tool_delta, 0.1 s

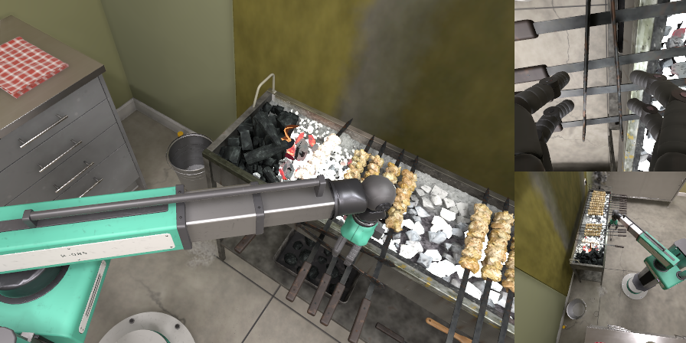R 258 848 404, 0 100 0, 59 0 81, 65, tips 19 -41 147, 18 40 147, -18 41 147, -18 -41 147. Camera 1785, 2 80 60, 100 -2 0

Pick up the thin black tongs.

R504500500500500500501t500500500i500501500m500500500r500500500
